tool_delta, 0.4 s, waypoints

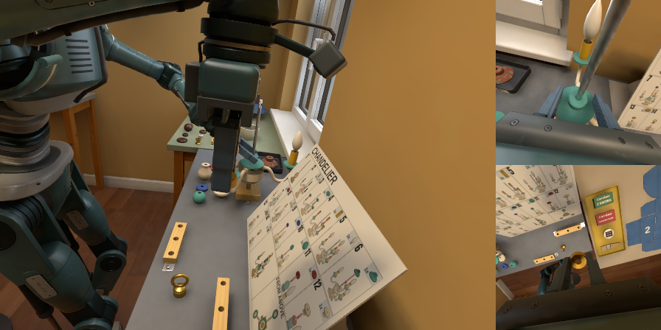R -10 139 270, -1 100 0, -6 0 -100, 29. L 58 333 793, 83 56 2, 2 1 -100, 56. Base. Camera 483, 5 42 91, 99 -12 0

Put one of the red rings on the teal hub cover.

R500500500500500500471 L450496423 B500500500
